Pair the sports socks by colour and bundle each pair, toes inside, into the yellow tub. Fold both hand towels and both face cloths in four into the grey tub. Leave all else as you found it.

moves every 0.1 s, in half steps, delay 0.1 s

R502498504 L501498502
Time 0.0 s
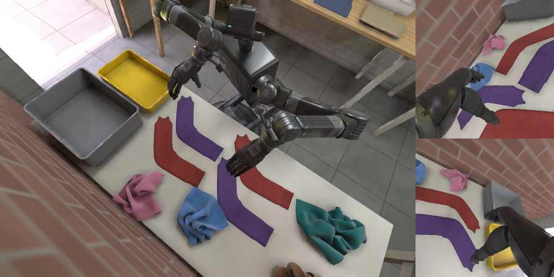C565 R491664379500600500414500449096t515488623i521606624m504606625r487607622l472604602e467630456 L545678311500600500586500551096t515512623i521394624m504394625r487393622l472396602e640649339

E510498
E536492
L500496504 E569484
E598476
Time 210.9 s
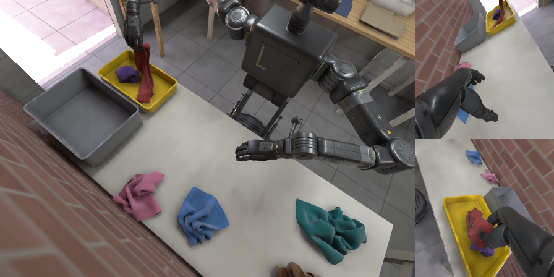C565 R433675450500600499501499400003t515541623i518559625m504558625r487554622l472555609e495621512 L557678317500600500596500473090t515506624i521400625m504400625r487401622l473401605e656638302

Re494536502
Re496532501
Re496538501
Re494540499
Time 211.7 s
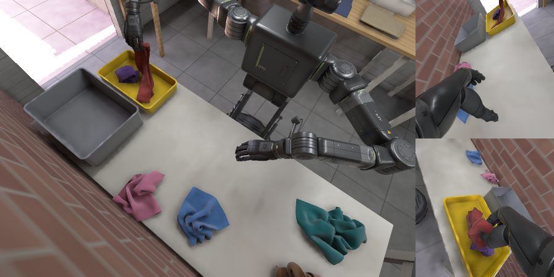C565 R433675451500600500501500400003t515541623i518559625m504558625r487554622l472555609e495635514 L556678317500600500596500473090t515506624i521400625m504400625r487401622l473401605e656638302

R506492518
R502496503502498499500
R497500487502496499500
R492504471500494500500
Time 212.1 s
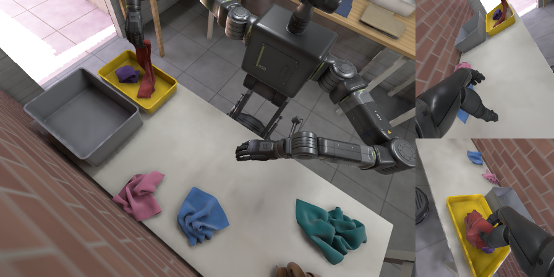C565 R434674453500600500502500400003t515541623i518559625m504558625r487554622l472555609e496635515 L557678317500600500596500473090t515506624i521400625m504400625r487401622l473401605e656638302

R489506460500490500500
R487508451500488500500
R488510446500488500500
R490510445500488500500
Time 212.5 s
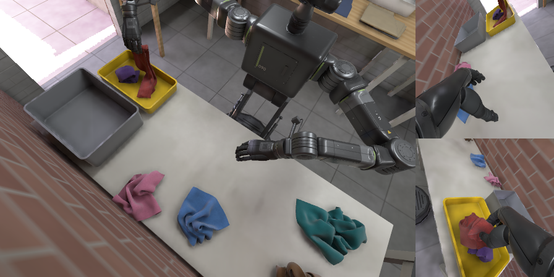C565 R432676445500600500509500400003t515541623i518559625m504558625r487554622l472555609e491635511 L557678317500600500596500473090t515506624i521400625m504400625r487401622l473401605e656638302

R489508447501488502500
R493506449498490501500
R495506455498490501500
R500504457496490501500
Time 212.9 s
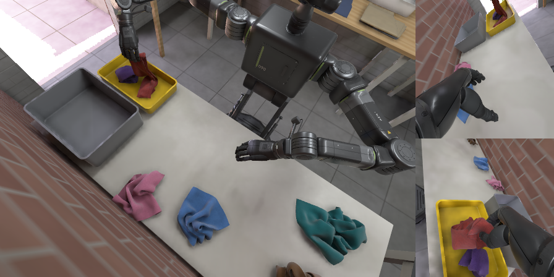C565 R430678434500600499517499401003t515541623i518559625m504558625r487554622l472555609e484635504 L556679317500600500596500473090t515506624i521400625m504400625r487401622l473401605e656638302

R501504459494492499500
R504504459493492498500
R505506458492492499500
R505506458492494499500
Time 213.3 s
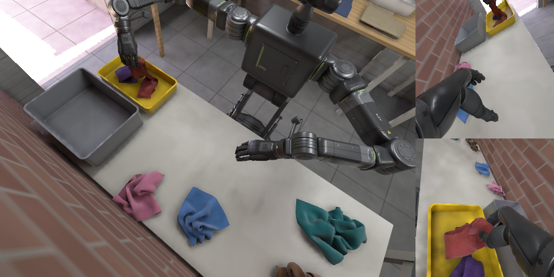C565 R430679426501600496524495403002t516541623i518560625m504558625r487554622l472555609e480635500 L557678317500600500596500473090t515506624i521400625m504400625r487401622l473401605e656638302

R505506458490498497500i502480492
R505508461490500497500
R506510459489500499500l500499500
R506512459488502497500
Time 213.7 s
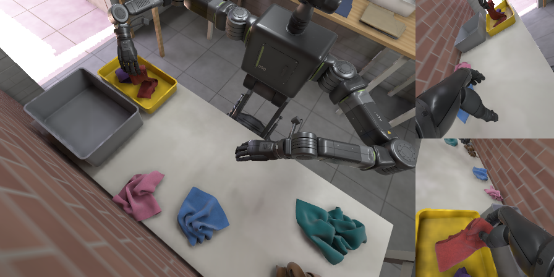C565 R431681417503599489525489404003t517541623i523559625m504559625r487554622l472555609e477636496 L556679317500600500596500473090t515506624i521400625m504400625r487401622l473401605e656638302

R508512458486504498500
R509514463486506498500
R510516464485506497500
R510518467485508497500
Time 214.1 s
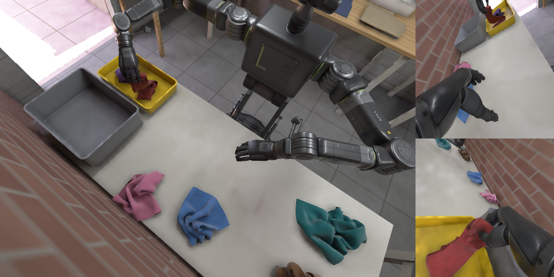C565 R433685409505598479522479405003t518541623i523559625m504559625r487554622l472554609e476636495 L556679317500600500596500473090t515506624i521400625m504400625r487401622l473401605e656638302

R510518467486508498500
R511520469486510498500
R512522470486510498500
R510524477486510498500
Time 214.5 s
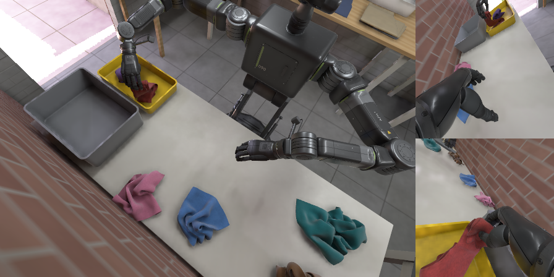C565 R434689401506595469516469406003t517542623i523560626m504559625r487554622l472554609e475636494 L556679317500600500596500473090t515506624i521400625m504400625r487401622l473401605e656638302

R508522484484508500500r500499499
R505522491487508500500
R503520498489508499500
R502520503490506500500r500499500
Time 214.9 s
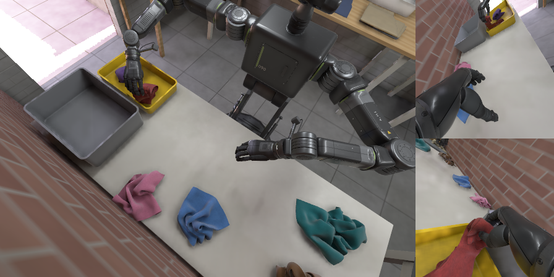C565 R435694398504592460510460409003t517542623i523560626m504559626r487553622l472554609e476637495 L556679317500600500596500473090t515506624i521400625m504400625r487401622l473401605e656638302

R502520506490504500500e504504502
R499516508493504501500e505508506
R499512511494504499500e507516509
R501508507493502501500e510526510
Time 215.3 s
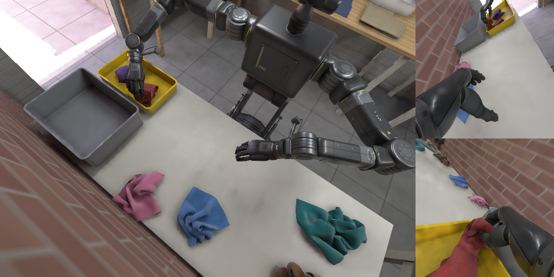C565 R435698399503589455506454411003t517542623i523560626m504559626r487553622l472554609e476638496 L556678317500600500596500473090t515506624i521400625m504400625r487401622l473401605e656638302

R505514503e510536510 Le500504500
R506508498
Rm500489495
hold
